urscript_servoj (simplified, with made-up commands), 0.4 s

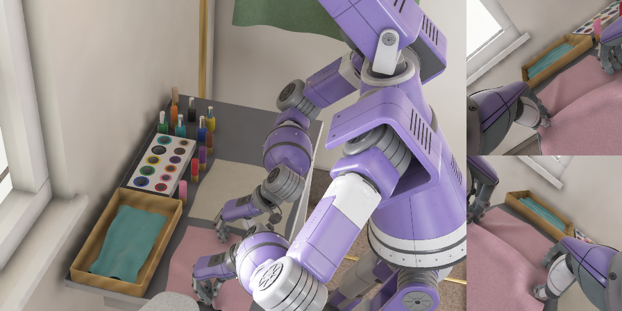R joints 59 17 -97 112 3 -94 97, 321 45 15, -1 0 -100, 100 0 -1, 42, tips 15 18 125, 21 75 125, 4 75 125, -12 76 122. L joints 64 69 -100 129 0 -59 94, 329 227 28, 0 0 -100, -100 0 0, 0, tips 14 -41 126, 21 -54 127, 4 -52 127, -13 -47 122. Torso joints 495. Base. Camera 66 1254 1281, 17 -76 -63, -97 -25 4
right: servoj([1.0286, 0.3020, -1.6909, 1.9583, 0.0545, -1.6482, 1.6952])
right: rq_move(144)
right: set_thumb([0.015, 0.018, 0.125])
right: set_index([0.021, 0.075, 0.125])
right: set_middle([0.004, 0.075, 0.125])
right: set_ring([-0.012, 0.076, 0.122])
left: servoj([1.1106, 1.2129, -1.7502, 2.2560, -0.0010, -1.0379, 1.6373])
left: rq_move(255)
left: set_thumb([0.014, -0.041, 0.126])
left: set_index([0.021, -0.054, 0.127])
left: set_middle([0.004, -0.052, 0.127])
left: set_ring([-0.013, -0.047, 0.122])
set_torso([0.495])
set_base([0.000, 0.000, 0.0000])

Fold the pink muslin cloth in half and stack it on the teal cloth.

right: servoj([1.0266, 0.3029, -1.6921, 1.9542, 0.0543, -1.6437, 1.6961])
right: rq_move(175)
right: set_thumb([0.015, 0.026, 0.125])
right: set_index([0.021, 0.069, 0.126])
right: set_middle([0.004, 0.069, 0.125])
right: set_ring([-0.012, 0.068, 0.122])
left: set_thumb([0.017, -0.065, 0.117])
left: set_index([0.020, -0.038, 0.120])
left: set_middle([0.005, -0.043, 0.122])
